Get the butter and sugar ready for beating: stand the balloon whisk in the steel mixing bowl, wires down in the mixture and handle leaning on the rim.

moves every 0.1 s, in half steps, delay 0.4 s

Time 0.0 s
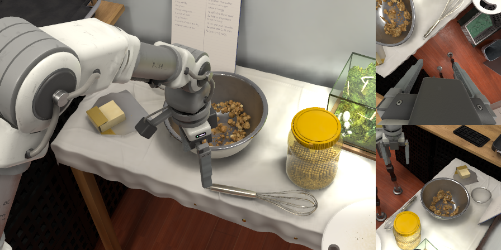C550 R485711401500600500539500408080e452592345

hold
R501504503501504498500
R503510510500510496500
R506518517500516494500
R507524525501522492500
R510530530500528489500
R510534534501534487491
R512538535501536486500
R512540535501538486487
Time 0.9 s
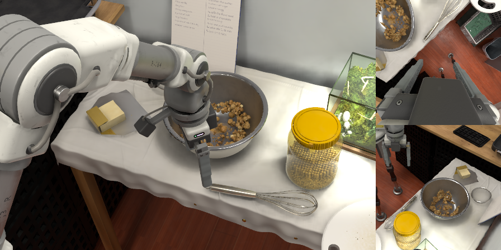C550 R486713403503600500532499405080e452593347

R511538537500536485500
R512536535500536485491
R511532532501532487500
R509528527501528487491
R508526523502524490500
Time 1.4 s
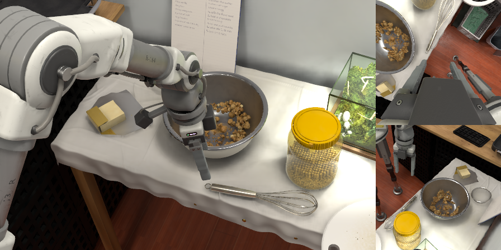C550 R489722411513599498503498400062e449598358

R504522521501522492500
R506518517500518494500
R503514514500514494500
R503510508500510496500
R503504503
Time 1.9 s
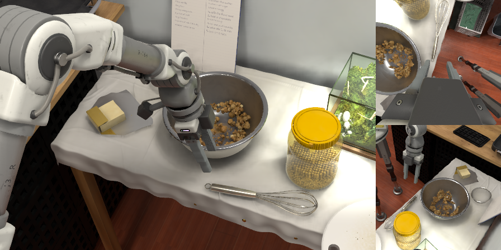C550 R491729418522597494478499402044e444606370

hold
hold
R510512496501500498500
R521524491
R535542484500500496500
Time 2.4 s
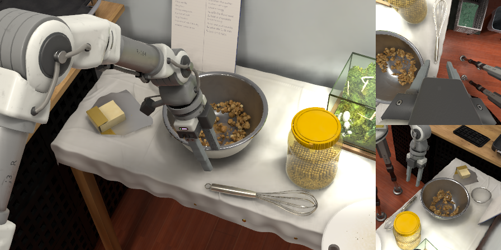C550 R492732420525597492469500405044e442611375

R542548480500500494500
R548560478499502493500
R548564482499502493500
R543568495497500492500
R534562507497500492500
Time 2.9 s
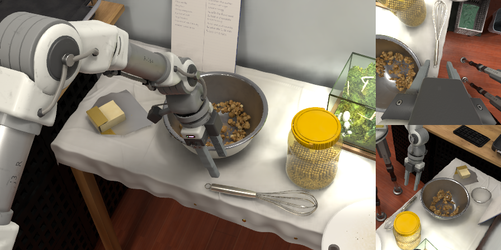C550 R496737419527596492469500405044e443613376

R524556510
R520550504499500497500
R516542498
R512534498
R510524497
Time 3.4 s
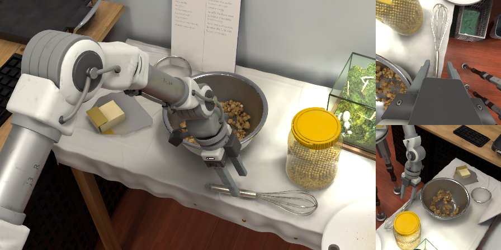C550 R506752417532594489468500405044e447626383

R507516499
R503508499
hold
hold
R500500500500500500460
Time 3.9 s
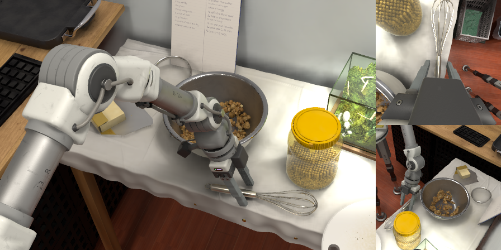C550 R509761417532594489468500405044e450635385

R500500500500500500460
R500500500500500500460
hold
R500500500
hold
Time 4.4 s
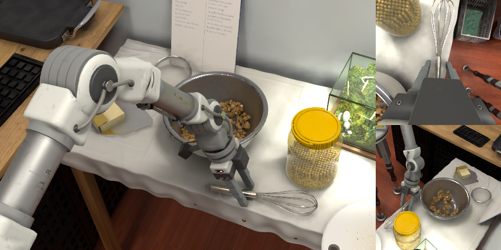C550 R510762416532594489468500405032e450635386

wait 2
R499480502
R496460500
R486434503503500503500
R473422504505500509500
R456410513507500514500e503420454
R442404520506498517500
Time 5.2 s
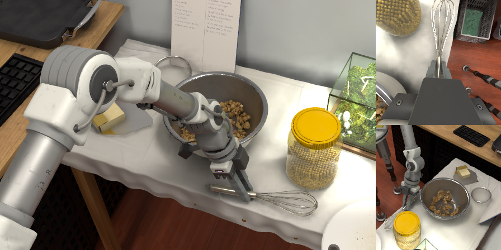C550 R510761416532594489468500405014e450635385

R436404537508496518500
R432410551510494519500
R433420566510492519500
R437430578510492519500
R440442592510490519500
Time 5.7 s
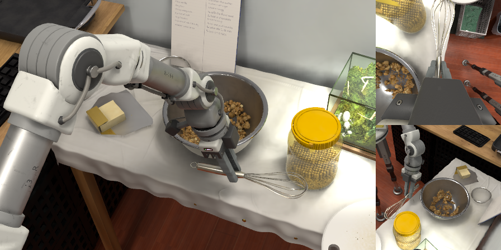C550 R502742419526596493469502405014e449618377

R445454601510490519500
R450476603512488520500
R456498599511490522500
R465518587510494523500
R472530577508496523500
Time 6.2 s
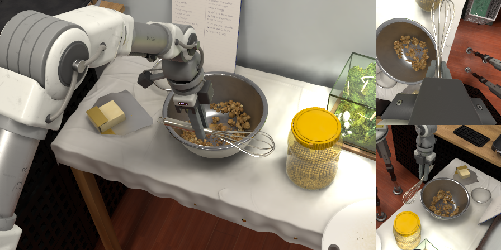C550 R486723435511599502474505403014e448610372

R478538560507496520500
R483538547507498516500
R487532533506498513500
R490526524504500510500
R495516513
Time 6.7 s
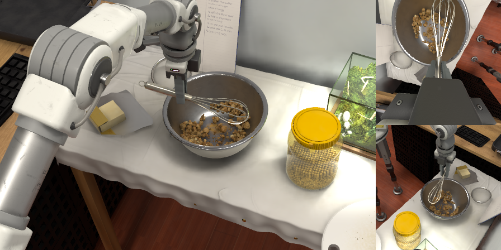C550 R476723457493599509480508402014e452623379

hold
hold
hold
R506516500
R512534498
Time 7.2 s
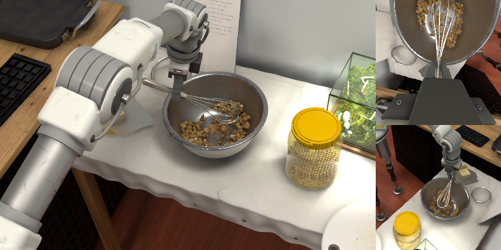C550 R473730465482598513480509402014e456636383

R516548498
R514546497
R509540499
R504532500
R502520501
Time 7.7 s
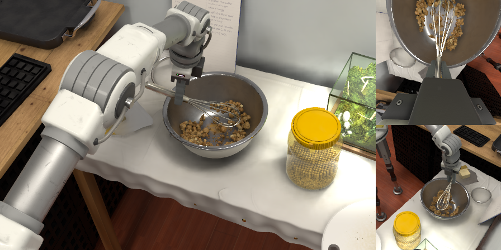C550 R474734465482598513480509402014e456638384

R500512500
hold
hold
hold
hold
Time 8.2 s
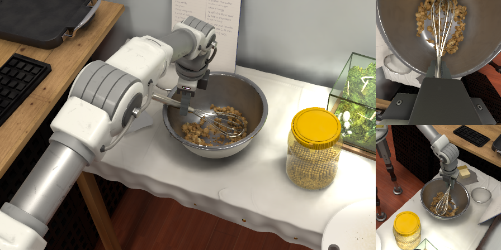C550 R476742465482598513480509402014e458644385

R500500500500500500520
hold
hold
hold
R501492498
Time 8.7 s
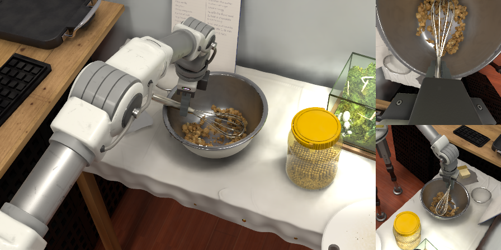C550 R476742465482598513480509402014e458644385

R503476497
R505454493
R506434490
R505422483500500500540
R503420477500500500540
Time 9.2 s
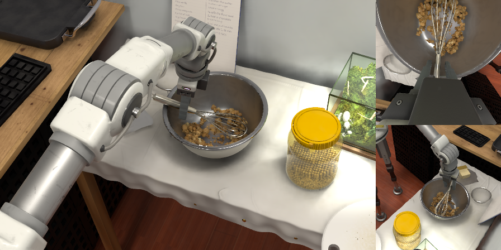C550 R476742465483598513480509402034e458644385

R500424472499500502538
R498434471
R498446473
R498458478
R498470482
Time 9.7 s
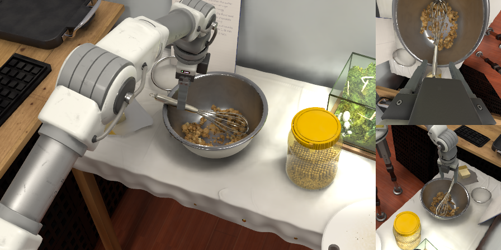C550 R477725461483598513480510402064e457632380

hold
hold
hold
hold
R500500500
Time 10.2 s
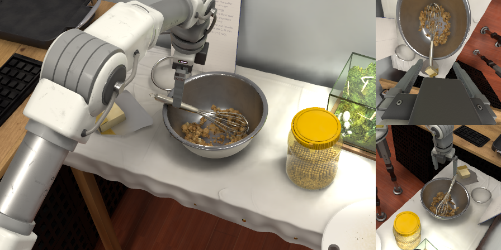C550 R477715456482597513480509402080e457621375

hold
hold
hold
hold
hold
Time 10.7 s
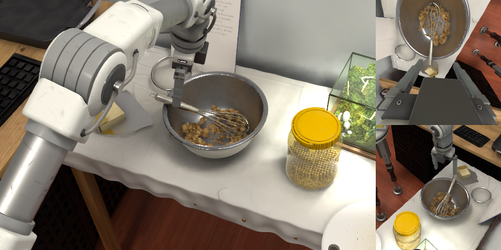C550 R477714455482597513480509402080e457620374

hold
hold
hold
hold
hold
